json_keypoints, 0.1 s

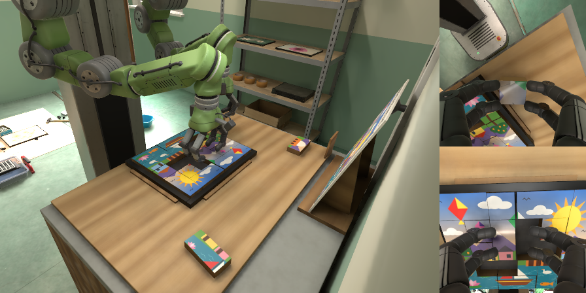R 471 -47 898, 0 0 -100, -1 -100 0, 48, tips 18 -32 130, 18 32 130, -18 32 130, -18 -32 130. L 362 147 907, 0 0 -100, 56 83 0, 38, tips 18 27 130, 18 -27 130, -18 -26 130, -18 27 130. Base. Camera 858 -512 1323, -49 68 -55, 79 61 5
{"right": {"points": [471.3, -47.3, 1018.2, 471.6, -13.2, 898.2, 471.0, -81.0, 898.1], "thumb": [18.4, -32.2, 130.3], "index": [18.4, 31.7, 130.0], "middle": [-18.4, 31.6, 130.1], "ring": [-18.4, -32.0, 130.1]}, "left": {"points": [362.2, 146.7, 1027.0, 378.0, 170.5, 907.0, 345.7, 122.6, 907.1], "thumb": [18.4, 27.2, 130.3], "index": [18.4, -26.5, 129.9], "middle": [-18.4, -26.5, 130.2], "ring": [-18.4, 26.5, 130.3]}, "base": [0.0, 0.0, 0.000]}

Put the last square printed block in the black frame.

{"right": {"points": [507.2, -86.8, 1017.5, 508.3, -52.9, 897.5, 505.9, -120.5, 897.4], "thumb": [18.4, -31.3, 130.3], "index": [18.4, 31.8, 130.0], "middle": [-18.4, 31.8, 130.1], "ring": [-18.4, -32.1, 130.1]}, "left": {"points": [421.0, 106.7, 1028.0, 435.5, 122.0, 907.9, 405.4, 91.0, 908.1], "thumb": [18.4, 22.3, 128.2], "index": [18.4, -20.0, 127.4], "middle": [-18.4, -18.9, 127.2], "ring": [-18.4, 19.1, 127.6]}, "base": [0.1, 0.0, 0.000]}
